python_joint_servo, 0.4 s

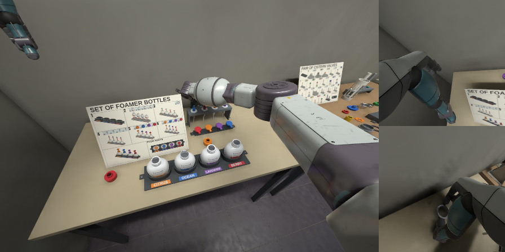R joints 107 27 -99 61 51 -80 103, 953 -272 0, 0 0 -100, 50 -86 0, 28, tips 24 24 133, 24 92 135, 8 54 92. L joints -4 131 52 107 91 -83 79, 700 300 502, -2 0 -100, -85 -52 1, 119, tips 21 14 152, 30 -130 154, 6 -130 154. Torso joints 442. Base. Head -14 44. Camera 214 -21 582, 70 -18 -69, -25 -97 0
right.servo_j([1.870, 0.466, -1.727, 1.057, 0.897, -1.399, 1.801])
right.gripper.move(0.028)
right.move_thumb(0.024, 0.024, 0.133)
right.move_index(0.024, 0.092, 0.135)
right.move_middle(0.008, 0.054, 0.092)
left.servo_j([-0.075, 2.289, 0.901, 1.871, 1.584, -1.451, 1.377])
left.gripper.move(0.119)
left.move_thumb(0.021, 0.014, 0.152)
left.move_index(0.030, -0.130, 0.154)
left.move_middle(0.006, -0.130, 0.154)
torso.move(0.442)
base.move(0.000, 0.000, 0.000)
head.move(-0.251, 0.761)

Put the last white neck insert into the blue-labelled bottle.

right.gripper.move(0.019)
right.move_thumb(0.024, 0.030, 0.133)
right.move_index(0.025, 0.084, 0.135)
